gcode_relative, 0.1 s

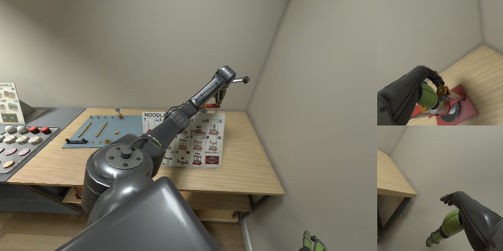R 369 -135 71, 58 0 -81, 81 -2 58, 96, tips 15 -12 123, 21 106 124, 4 106 125, -13 107 122, -28 104 102. L 624 461 239, 0 -1 -100, -63 -77 1, 24, tips 15 -28 124, 23 -66 125, 6 -68 126, -10 -40 66, -22 -39 60. Base. Head 51 43. Camera 76 65 646, 46 57 -68, 78 -63 0

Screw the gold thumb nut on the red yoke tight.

T1 G91 G1 X-0.5 Y0.2 Z0.3
T2 G91 G1 X-0.9 Y-0.1 Z0.6 A-0.1 B-0.1 C-11.5 S4.9
T2 M100 (thumb) 0.8 -5.7 -1.7
T2 M100 (index) -0.5 2.8 -0.8
T2 M100 (middle) 0.0 2.5 -0.6
T2 M100 (ring) 0.0 0.0 -0.9
T2 M100 (little) 0.0 0.0 -0.9
